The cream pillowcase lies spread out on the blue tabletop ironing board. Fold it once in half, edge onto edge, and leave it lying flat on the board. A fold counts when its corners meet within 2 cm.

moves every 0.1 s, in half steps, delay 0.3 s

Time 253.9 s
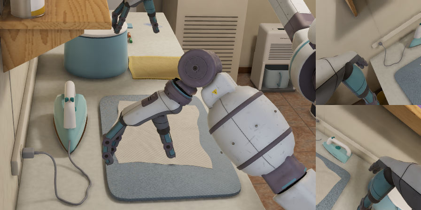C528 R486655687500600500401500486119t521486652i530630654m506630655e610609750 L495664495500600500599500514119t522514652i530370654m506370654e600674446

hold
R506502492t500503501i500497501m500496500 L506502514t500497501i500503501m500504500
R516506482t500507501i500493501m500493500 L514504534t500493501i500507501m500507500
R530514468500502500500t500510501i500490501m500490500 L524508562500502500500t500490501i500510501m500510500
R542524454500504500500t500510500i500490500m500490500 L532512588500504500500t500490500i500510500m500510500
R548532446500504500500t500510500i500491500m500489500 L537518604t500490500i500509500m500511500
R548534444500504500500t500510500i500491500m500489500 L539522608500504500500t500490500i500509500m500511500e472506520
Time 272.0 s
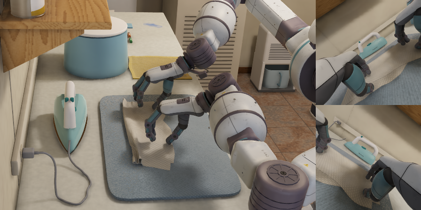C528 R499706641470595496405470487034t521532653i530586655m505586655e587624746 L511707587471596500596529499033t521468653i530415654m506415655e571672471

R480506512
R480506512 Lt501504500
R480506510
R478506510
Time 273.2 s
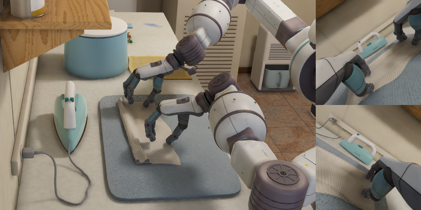C528 R491706645471596496405471487035t522531653i530586655m505586655e587624746 L511707587471596500596529499034t521469653i530415654m506415655e571672471

hold
L496496498t500506501
L496480494
L490462476
L484452456t500498500e530472464
L476460434t500496500e546476448
L470480424e554490442
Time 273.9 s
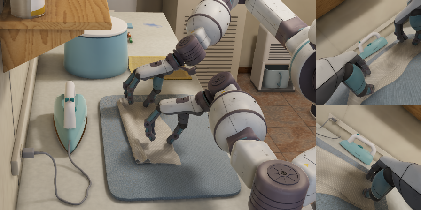C528 R491706645471596496405471487035t521530653i530586655m505586655e587624746 L511704586471596500596529498039t521474654i530415654m506415655e572670470

L472504426e552506448
L476524440e542514462
L484534460
L490538480
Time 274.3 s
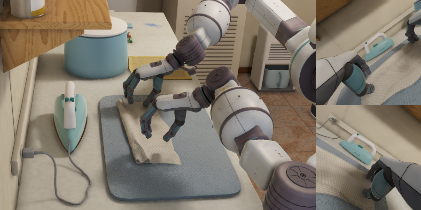C528 R491706646471596496405471487035t521531653i530586655m505586655e587624746 L505698571471596500596529498035t521470654i530415654m506415655e581667460

L496536492
L498526498
Rt499499500 L498516500
hold
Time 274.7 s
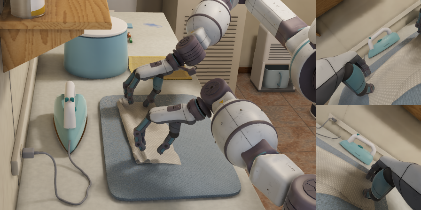C528 R491706645471596496405471487035t521530653i530586655m505586655e587624746 L503705565471596500596529498035t521470654i530415654m506415655e586671456

L494506500t500500499
L490506498
R498506500 L484504496
R498504498 L482504496
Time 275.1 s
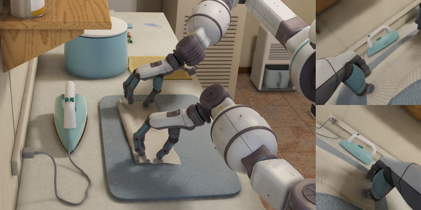C528 R491706646471596496405471487035t521531653i530586655m505586655e587624746 L503706565471596500596529499034t521470654i530415654m506415655e586672456

L482504496
R496504498t500498500 L484504496
L486504496t500499501
hold
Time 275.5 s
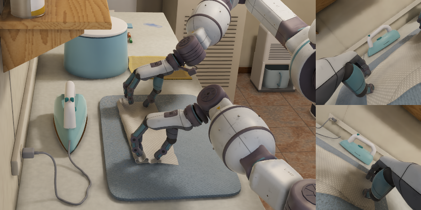C528 R491706645471596496405471487035t520531653i530586655m505586655e587624746 L500707565471596500596529499035t521470653i530415654m506415655e586673456

Rt501499500
Lt500499500
hold
hold
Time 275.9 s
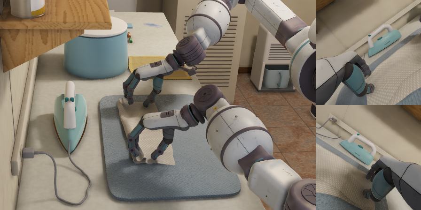C528 R491706645471596496405471487036t520530653i530586655m505586655e587624746 L499707564471596500596529499034t522469654i530415654m506415655e586673456

Rt502500501 L498504500
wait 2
R498494500500500498500t502500500 L498492500500498498500t500501500e498488500
R498480500500500494500 L498478500500496496500e492478506
R500458504502500492500 L502458498500494492500e492468504
R506440510502500488500 L510442496502494488500e492458508
R514424518502500484500t499500500 L522422492502492484500
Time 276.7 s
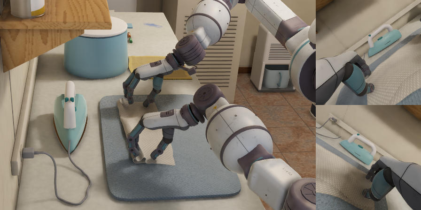C528 R491705645473596496405472487035t522530653i530586655m505586655e587623745 L499705564472596500596528500034t521470653i530415654m506415655e585671457

R520418526502500480500 L532416488500490480500
R526418536504500478500 L542420482500490478500
R530424542504500478500 L548426480500490478500
R532438542504500480500 L550436478500490480500e510454496
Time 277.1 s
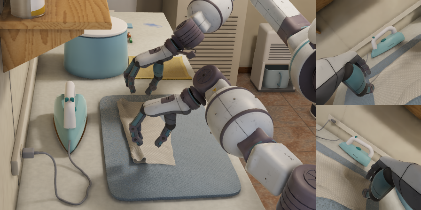C528 R494691649483598497402483486035t522530653i530586655m505586655e595614745 L503691562482598500598518505035t521470653i530415654m506415655e584662458

R530450540502500484500 L546448482500492484500e512460494
R524464532502500488500 L538464484500494486500
R516476524502500490500 L528476490500496490500
R508490512 L514488494500498494500
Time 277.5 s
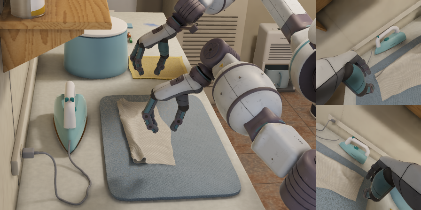C528 R501677658497600499401496486035t521530653i530586655m505586655e604612749 L514677558496600500599504512035t521470653i530415654m506415655e586653457

hold
hold
hold
hold
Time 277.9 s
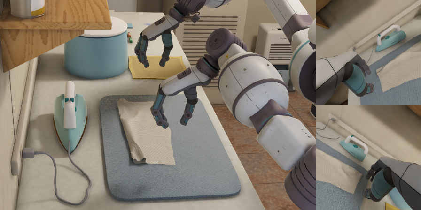C528 R503675660500600500401500486035t521530653i530586655m505586655e606613750 L517675557500600500599500513035t521470653i530415654m506415655e587651457

hold
R500500500
hold
hold
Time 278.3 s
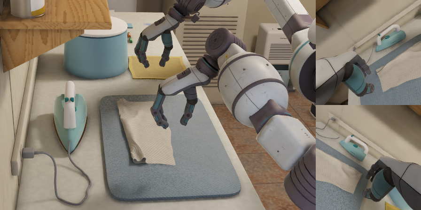C528 R503675660500600500401500486035t521530653i530586655m505586655e606612750 L517675557500600500599500513035t521470653i530415654m506415655e587651457

hold
hold
hold
hold
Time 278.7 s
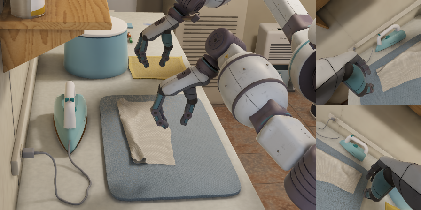C528 R503675660500600500401500486035t521530653i530586655m505586655e606612750 L517675557500600500599500513035t521470653i530415654m506415655e587651457

done
